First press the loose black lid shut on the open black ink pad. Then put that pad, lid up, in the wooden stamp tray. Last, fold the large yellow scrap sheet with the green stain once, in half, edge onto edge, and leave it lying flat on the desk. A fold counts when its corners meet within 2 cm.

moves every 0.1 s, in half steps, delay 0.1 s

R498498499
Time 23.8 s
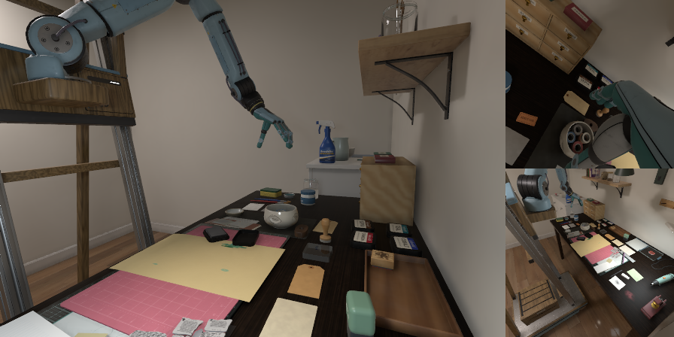C507 R519505486500600500591500458096t515488623i521606624m504606625r487607622l472604602e447372473

Rm500498500
Ri498500500m500481499r500489501l500498501
Ri496500500m500456485r500458494l502476507
Ri495500500m502446462r502437467l506446496
Rm502461457r503451448l507440468
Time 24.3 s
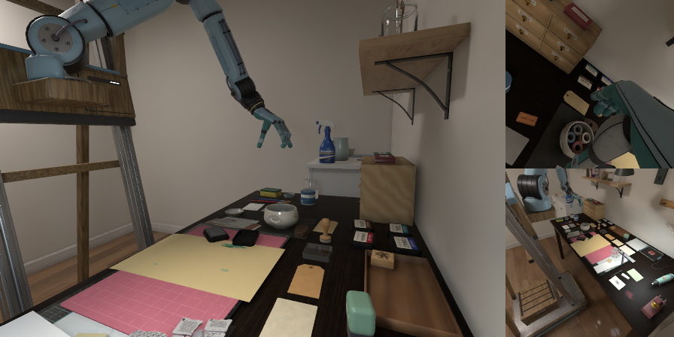C507 R519505486500600500591500458085t515488623i518605624m504571616r487575619l473588608e447372473

Ri498500500m502484470l505463455
Rl501490466
Rm500499494l500500486
Ri500499500m500500496r500501495l500501494
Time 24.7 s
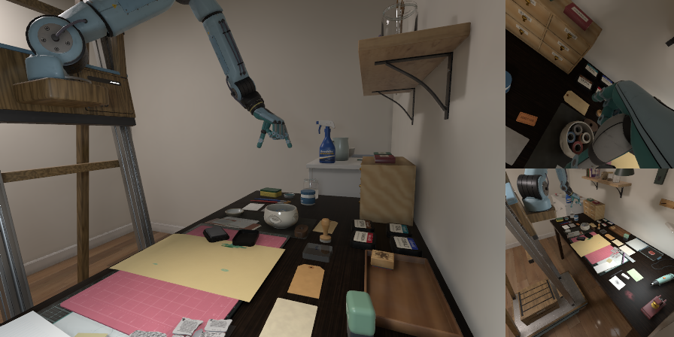C507 R519505486500600500591500458072t515488623i515605624m506544578r490539571l479538564e447372473

R492510490497498501500t500503501i500496501m500500497
R485528476492496502500t500507501i500493501
R474554452485494504500t500510501i500492501r500500499
R466578432478492507500t500504501i500491501
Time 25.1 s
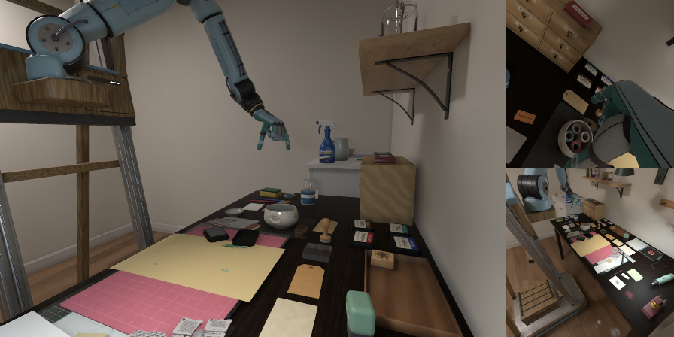C507 R517508484499600498591500459063t515493624i515599625m506544574r490540566l479539560e448373473

R457594416473490511500t500516502i500479501m500500497r500500498l500501498
R453604409471488512500t500502500i500499500m500499500r499500500l501500500
R451606407468486512500t500506500i500496500m500499500r500500499l501500500
R450604405468486512500t500495498i500510499m500500501r500500501l500500501
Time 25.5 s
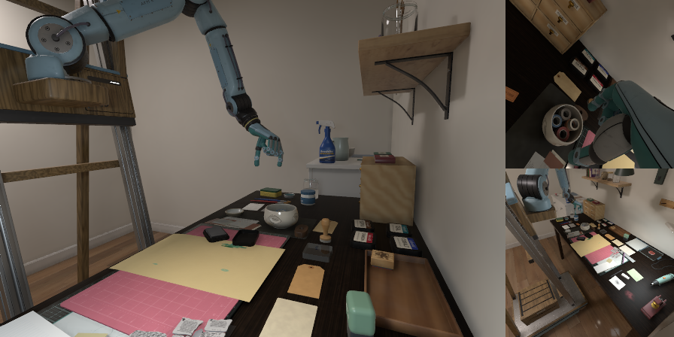C507 R511522471494599484593500464048t515503626i515588626m506543573r490540565l479539559e452381475

R450602405466486511500t500497499
R449600404467488509500
R449598404466488508500
R451594407466488508500
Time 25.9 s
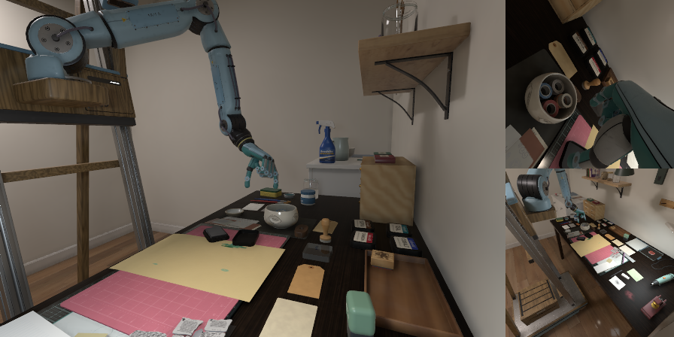C507 R504538455490594466596500471054t515500624i515594625m506543574r490540566l478539560e458394478

R456580418468488508500
R465564433474490507500
R475542455482494505500
hold
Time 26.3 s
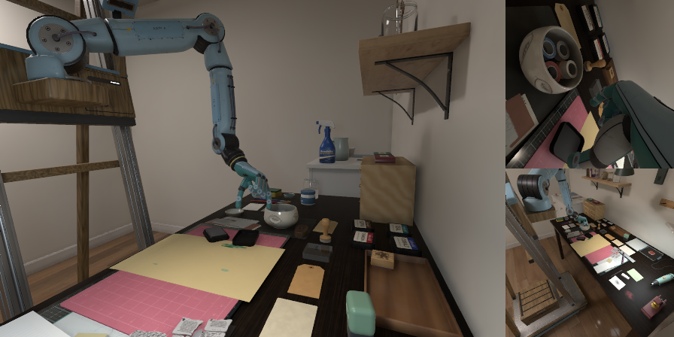C507 R497551442489586451597500477054t515500624i515594625m506544574r490540566l478539560e462410481

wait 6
R497498501
hold
hold
hold
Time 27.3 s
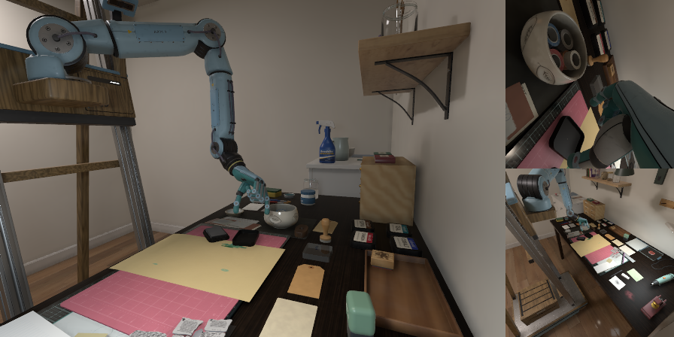C507 R496552440488585448598500478054t515500624i515594625m506544574r490540566l478539560e462413482

R492522487
R486546474
R481568463
R481574461
R485566468
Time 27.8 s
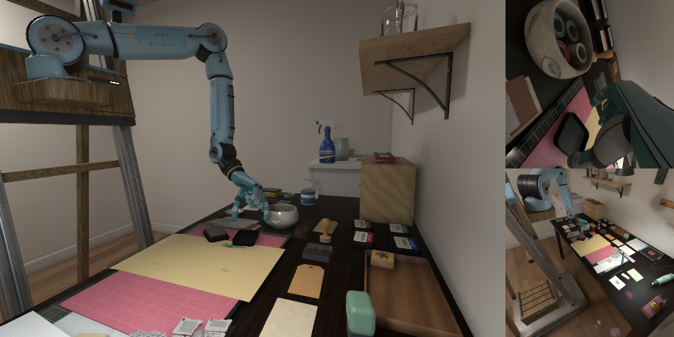C507 R495558437488585448597500478054t515500624i515594625m506544574r490540566l478539560e464419481

R489552476
R494532487
hold
hold
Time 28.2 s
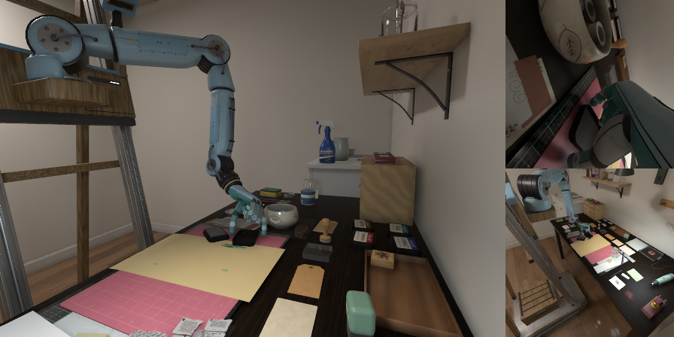C507 R493567433488585448598500478054t515500624i515594625m506544574r490540566l478539560e466428479

hold
R497498498t501502500i500498500
R497496498t501506500i500495500
Ri500494500
R498496499t501506500i500494500
Rt500506500i500494500
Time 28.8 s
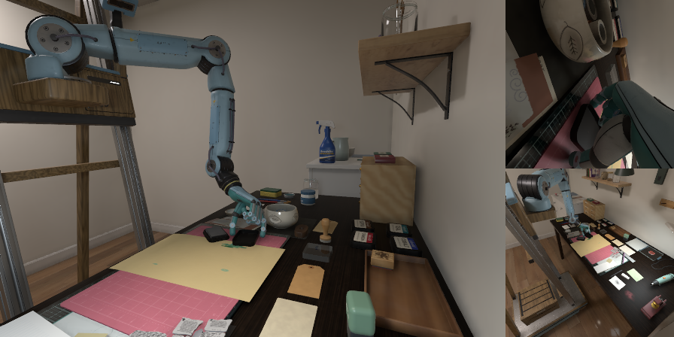C507 R493567433488585448598500478049t515503624i515590625m506544574r490540566l478539560e466428478

Rt500506500i500494500
Rt500505500i500494500
Rt500501500i500498500
Rt500504500i500496500m500500499r500500498l501500499
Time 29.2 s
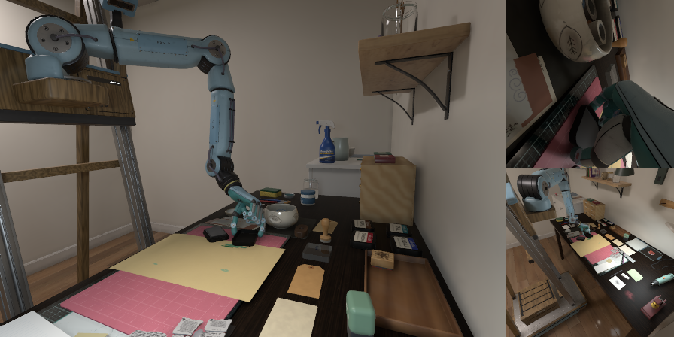C507 R493567433488585448598500478041t515508624i515584625m506544574r490540566l478539560e466428478

Rm500500497r500500497l501500497
R498492499503502499500r500500497
R498468496512506496500t501504500m500500497r500500497
R500444493525514491500
R503434485534528482500
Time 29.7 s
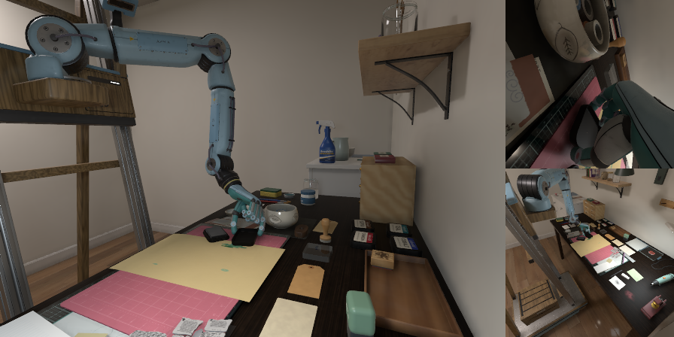C507 R493565433488586451597500476041t515508624i515584625m506544570r490540562l479539557e466427477

R504440476539540473500t500504500i501496500r500501499l500501499
R504454472537550469500
R505464467537554467500
R507470468535556466500
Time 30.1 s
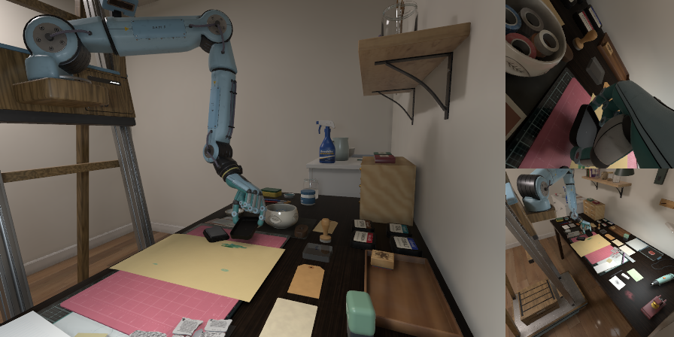C507 R494557430493595471590494456041t515508624i515584625m506544570r490541561l479540556e470415465

R508472467533558464500
R508474467533558464500
R506474466533558464500
R505474467533558464500
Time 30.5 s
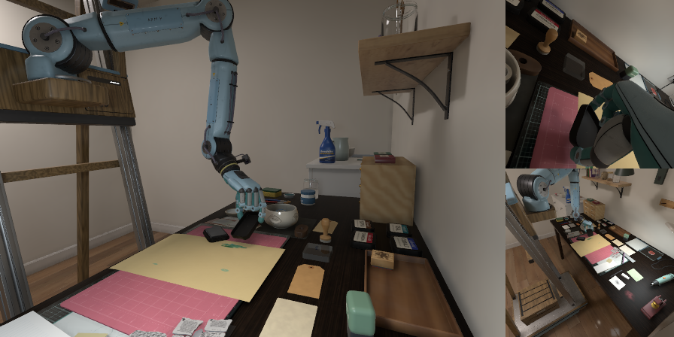C507 R495553426503599487573489432041t515508624i515584625m506544570r490541561l479540556e473410451

R505474467533558464500
R505476470532558466500
R505476470530556465500
R504482472527556463500
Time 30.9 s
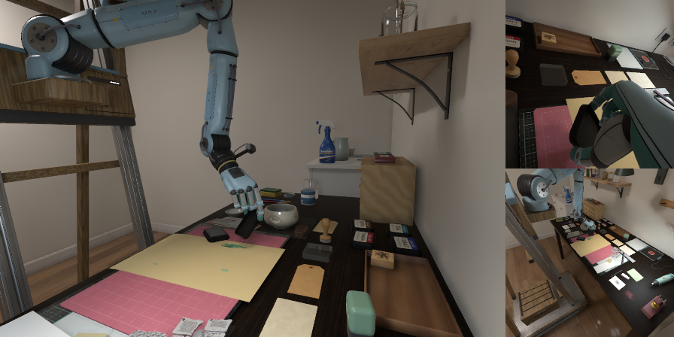C507 R497549421523597503542493410041t515508624i515584625m506544570r490541561l479540556e474408438

R504486472520556458500
R503498473510554452500
R504504476501554448500
R504512479494552448500
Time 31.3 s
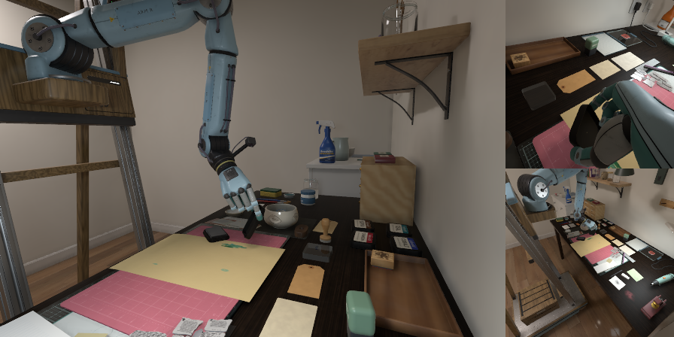C507 R499547417545589502512496401041t515508624i515584625m506544570r490541561l479540556e474409430

R504512479492552447500
R506514480491552448500
R506514480492554447500
R508514481491554448500
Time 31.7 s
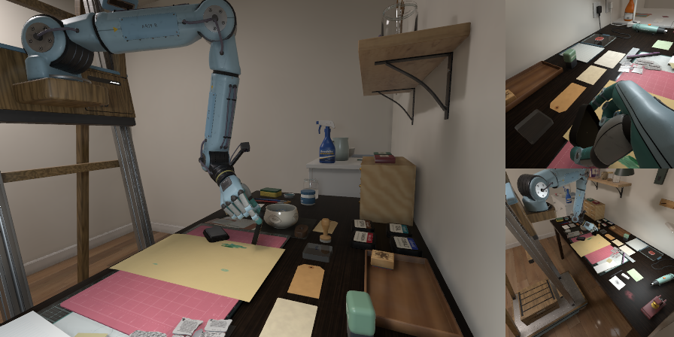C507 R501549413566573483482493402041t515508624i515584625m506544570r490541561l479540556e476421432

R507514483493552450500
R506512484493544457500
R501510488494534465500
R481510504496522478500
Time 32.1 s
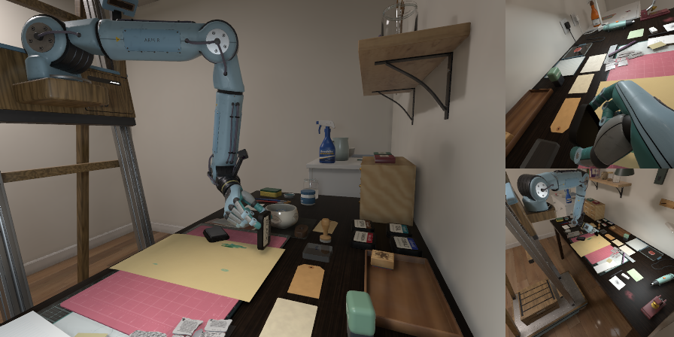C507 R503550409575553461455498410041t515508624i515584625m506544570r490541561l479540556e477434434

R460512521498512489500
R442514533503504502500
R434518538510502514500
R442520533516500527500
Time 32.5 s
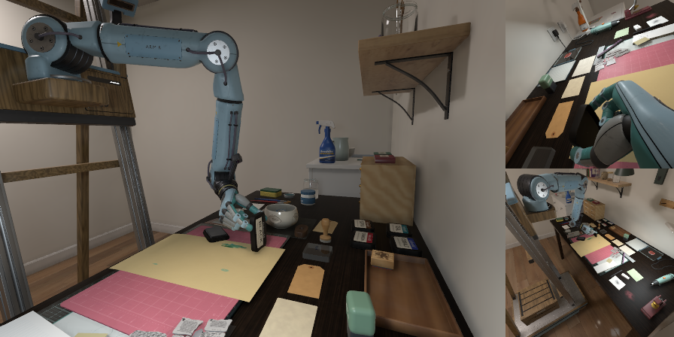C507 R497552412575548455449500414041t515508624i515584625m506544570r490541561l479540556e477439436

R455520528522500536500
R468522519524500540500
R476522515526500544500
R482522509526500544500
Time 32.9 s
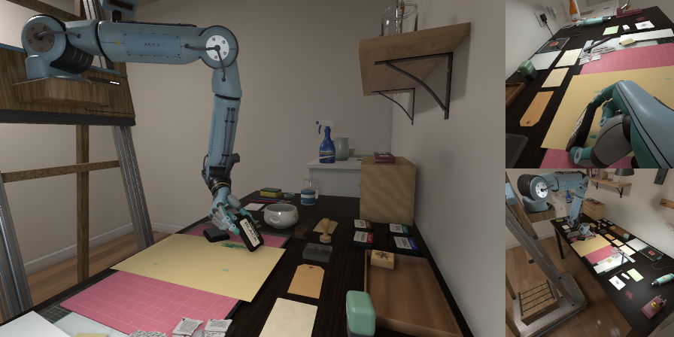C507 R490557416565566461449500414040t515508624i515584625m506544570r490541561l479540556e477436433

R486522507528500545500
R491522503527500542500
R496522502526500541500
R499524502522500539500
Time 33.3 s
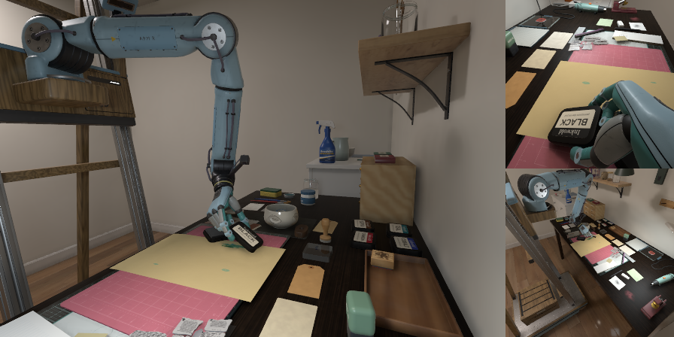C507 R487561418547584472449500414040t515508624i515584625m506544570r490541561l479540556e477432425

R500524500522500536500
R500522500519500532500
R500518500518500527500
R499512502512500518500
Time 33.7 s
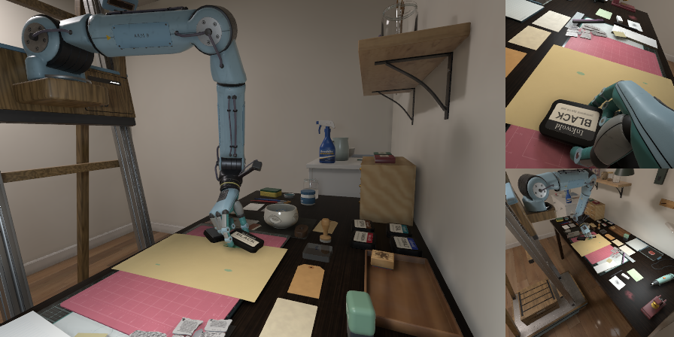C507 R486565418530594482449500414040t515508624i515584625m506544570r490541561l479540556e476431417

hold
hold
R498498499
hold
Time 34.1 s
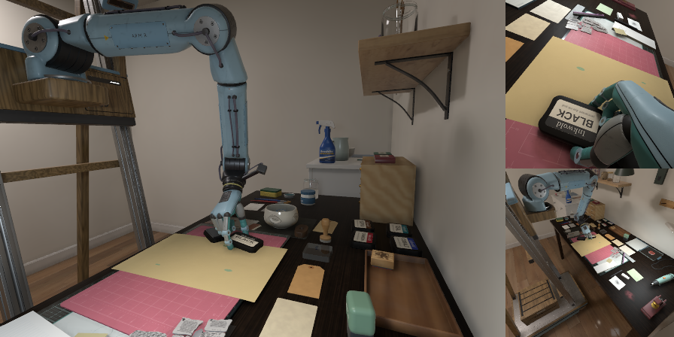C507 R486567419524596486449500414040t515508624i515584625m506544570r490541561l479540556e475432413

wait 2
Rt500503500i500497500
Rt500501500i500499500
Rt500499500i500501500
hold
Rt500499500i500501500
Rt500499500i500501500
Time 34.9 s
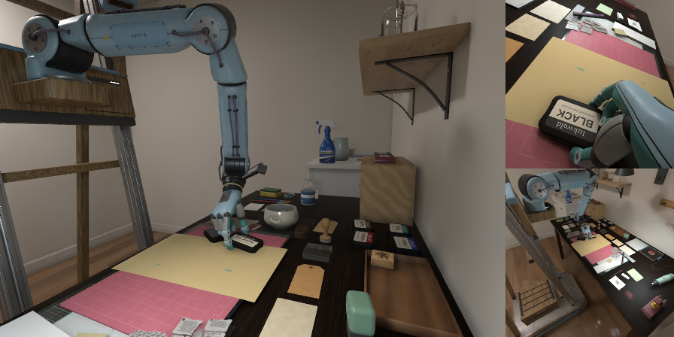C507 R486567418524596486449500414042t515507624i515585625m506544570r490541561l479540556e475432413

Rt500497500i500503500
Rt500494500i500506500m500500501r500500501l500500501
Rt500495500m500500503r500500502l500500502
Rm500500503
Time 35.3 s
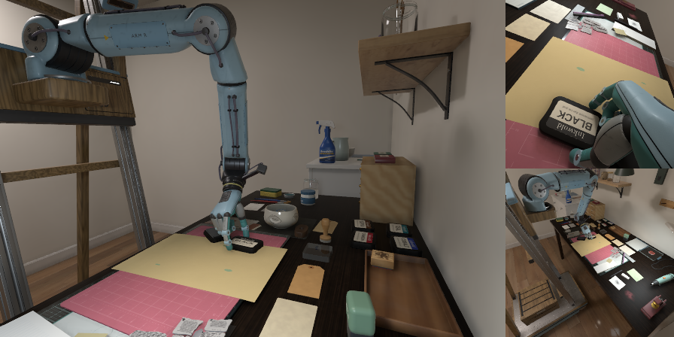C507 R486567418524596486449500414047t515504624i515589625m506544570r490541562l479540556e475432413

Rm500500503r500500502l500500502
Rr500500502
hold
R501498498502500504500r500499501l500499501
R504498498505498511500r500499501
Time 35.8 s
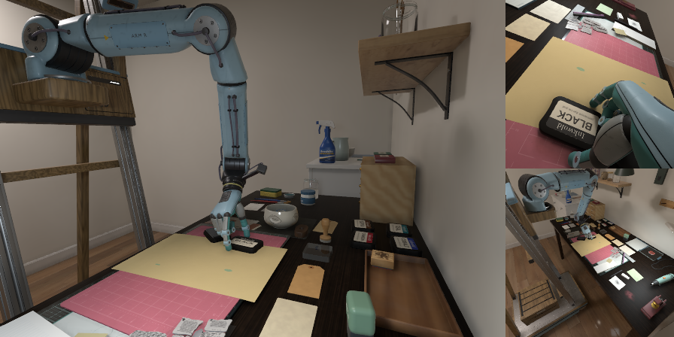C507 R486567418524596486449500414051t515501624i515592625m506543574r490541565l478540559e475432413

R506498494508498513500
R507498493509500516500l501500500
R507498493509500516500
R507498493509500516500
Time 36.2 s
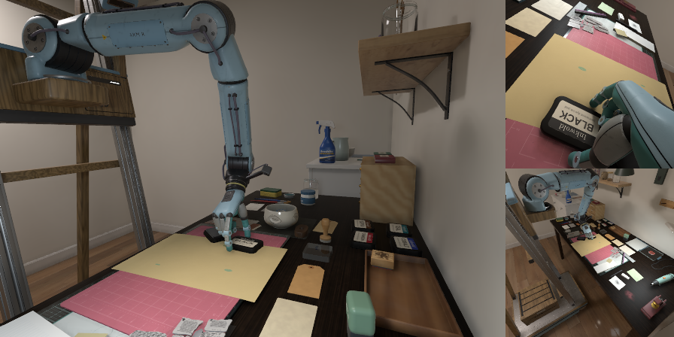C507 R487567418517598490449500414051t515501624i515592625m506544574r490540566l479539559e475432410

R507498493509500516500
R507498493510500514500
R509498494510500514500
R508498496508500513500
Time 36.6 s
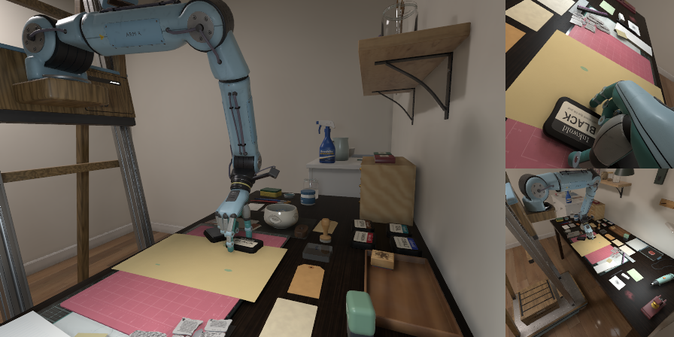C507 R488567417509599495449500414051t515501624i515592625m506544574r490540566l479539559e474432406

R507498493507500514500
R506498494507500514500
hold
hold
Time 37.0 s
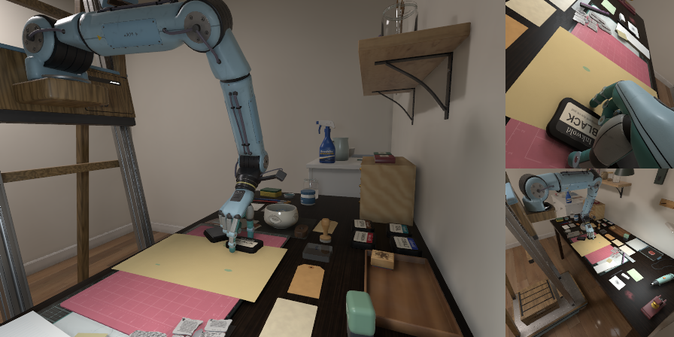C507 R489567416502600499449500414051t515501624i515592625m506544574r490540566l479539559e473433403

hold
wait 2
Rt500505500i500496500
Rt500506500i500494500
Rt500506500i500494500
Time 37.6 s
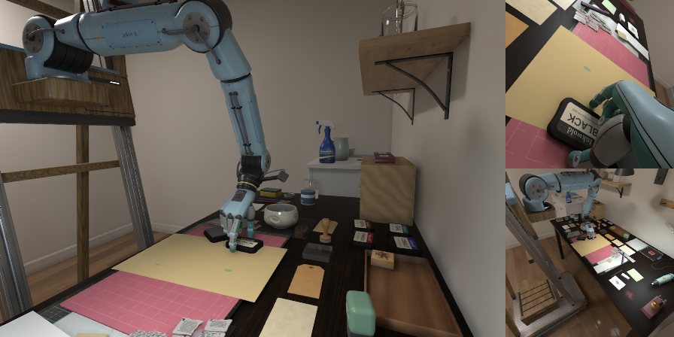C507 R489567416500600500449500414048t515504624i515589625m506544574r490540566l479539559e473434402

Rt500505500i500494500
Rt500505500i500494500
Rt500503500i500497500
Rt500510500i500491500m500500499r500500499l500500499
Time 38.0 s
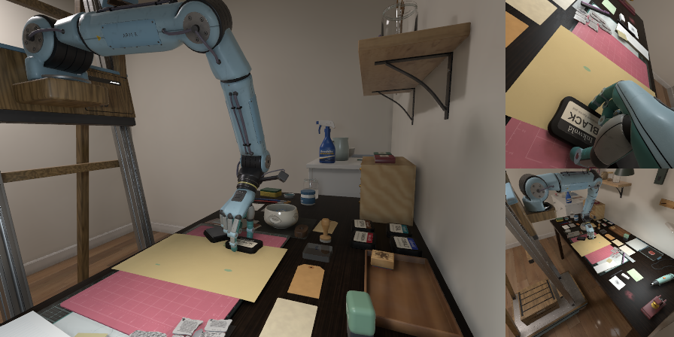C507 R489567416500600500449500414041t515508624i515584625m506544574r490540566l479539559e473434402

Rt501516499i501485499m500500497r500500497l500500497
Rt501518499i501483499
Rt501519498i502481498m500500497r500500497l501500497
Rm500500497r500500497
Rm500500497r500500497l501501498
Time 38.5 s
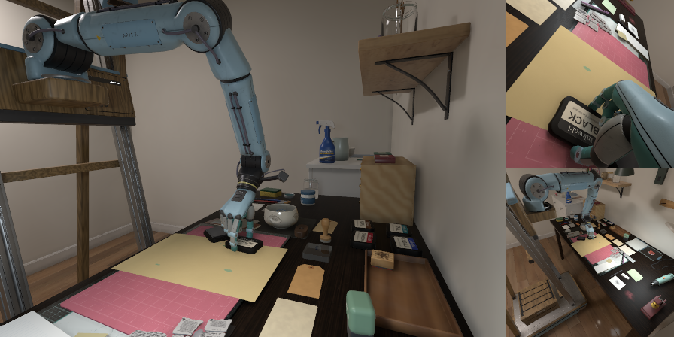C507 R489567416500600500449500414039t515509624i515583625m506544571r490540562l479539556e473434402

Rm500500497r500500497l500500498
hold
Rm500500497r500501497l500500498
R496484502
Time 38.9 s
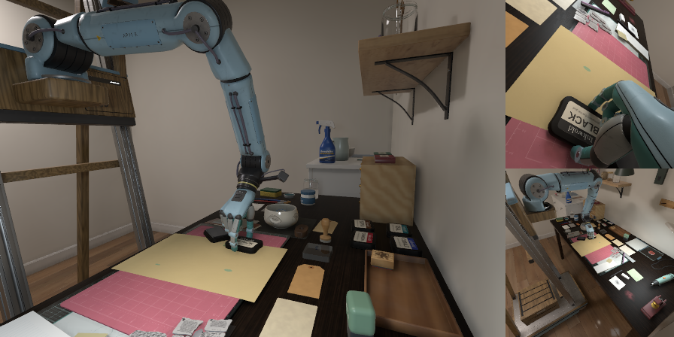C507 R489567416500600500449500414039t515510624i516583625m506544567r491540559l479539554e473434402

R492458509500506500500m500500497
R477440528500518500500m500501498r499501499l500501499
R456438555500536500500
R436450582500550500500
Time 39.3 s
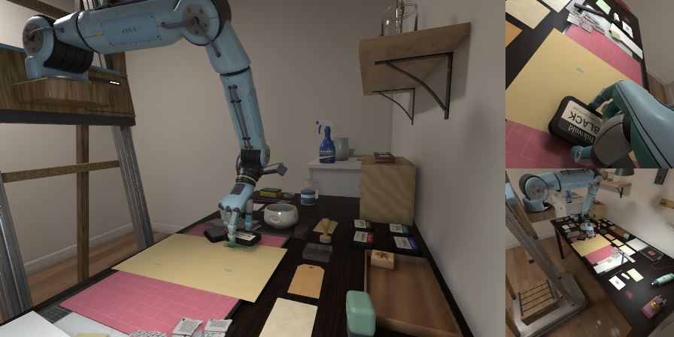C507 R487561418500600500445500416039t515510624i516583625m506544563r490541557l479540552e473430402

R422464599500560500500r500502499l500501499
R418476606500564500500
R414486608502566501500
R421492601502562501500
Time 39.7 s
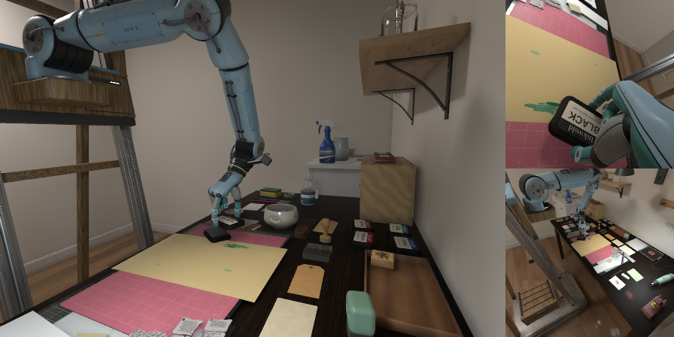C507 R476556433501600500422500437039t515510624i516583625m506545563r490543556l478542551e473426403

R433496583502552501500
R453496560502538501500
R472498534
R487498516
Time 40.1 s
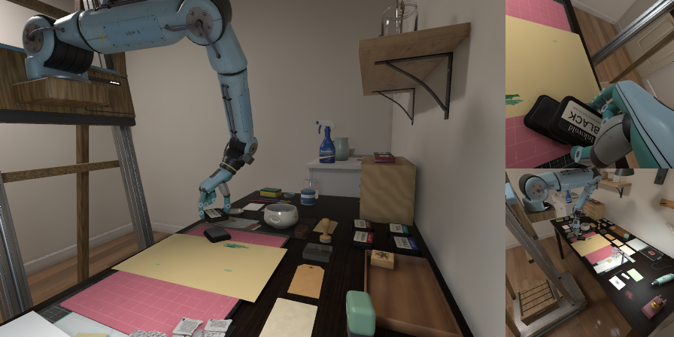C507 R466555445500600500408500461039t515510624i516583625m506545563r490543556l478542551e473428404

R494498506500504500500
hold
hold
hold
R506510480500494500500
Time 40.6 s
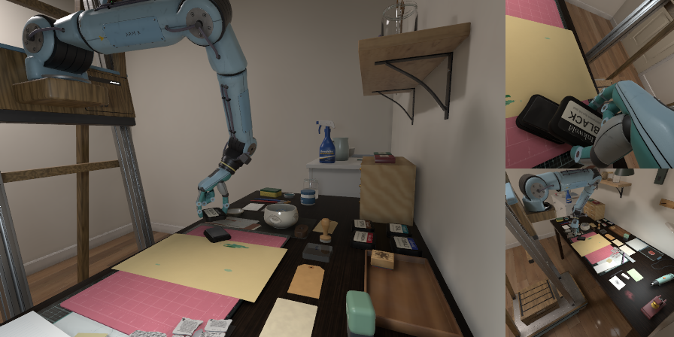C507 R465555446500600500407500463039t515510624i516583625m506545563r490543556l478542551e473429404

R512520460497490501500
R518532444496486499500
R518536444496486499500
R513538458496490499500
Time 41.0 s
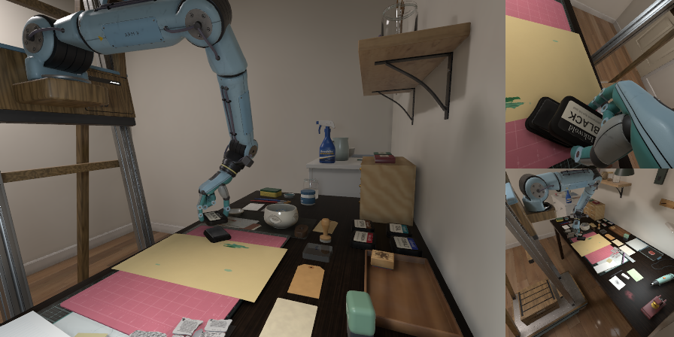C507 R467557442500600499408500460039t515510624i516583625m506545563r490543556l478542551e473430403

R507534476
R502528489
R499522497
R500516500
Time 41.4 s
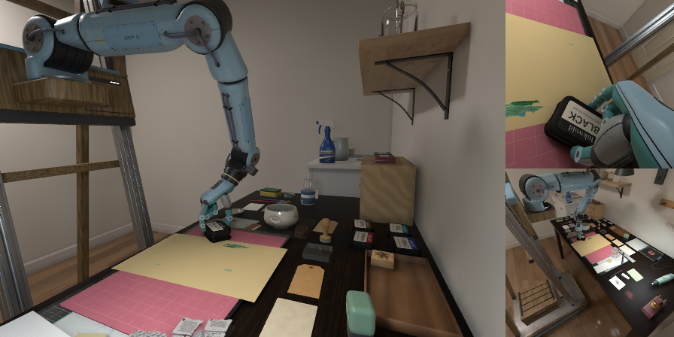C507 R469563436500600497410499456039t515510624i516583625m506545563r490543556l478542551e473434403

R499512502
hold
Rt503518499i501481498
hold
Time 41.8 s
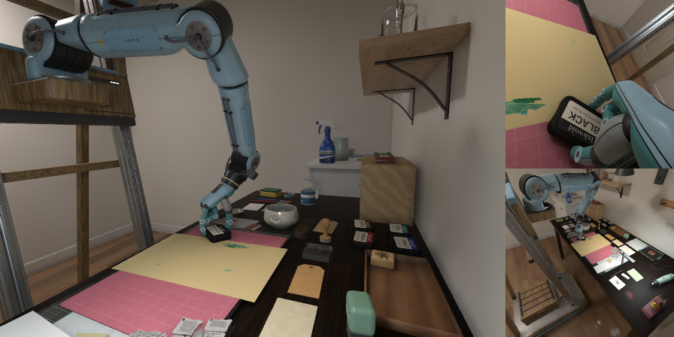C507 R469566436500600497410499456039t515510624i516583625m506545563r490543556l478542551e473436404

hold
R500502500t501529495i502472495r500500501l500500501
R500504500t502539491i504462490
R498506499t502540490i504461489
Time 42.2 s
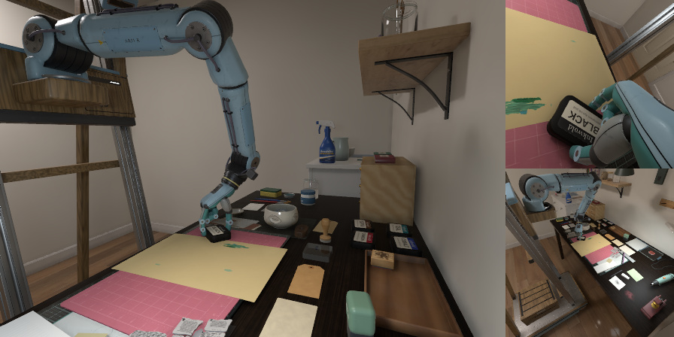C507 R469566437500600497410499456039t516510625i515583625m506545563r490543556l478542551e473436404

R497508501t503540490i505460489r500500499
R497512501t502540490l501500499
R498514499
R498518499
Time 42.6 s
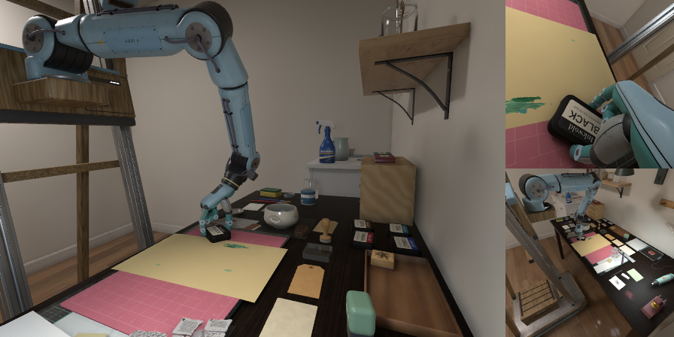C507 R469566437500600497410499456038t516511625i515583625m506545563r490543556l478542552e473437404

R498520499
R498520499
hold
hold
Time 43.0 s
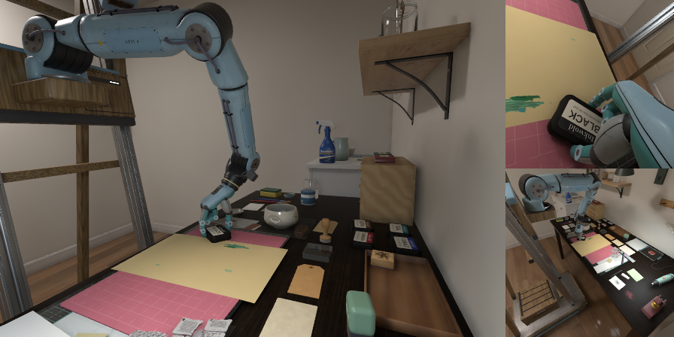C507 R469567437500600497410499456038t516511624i517583625m506545563r490543556l478542551e473437404

hold
R498492499
R498470499
R498452499
R497442501
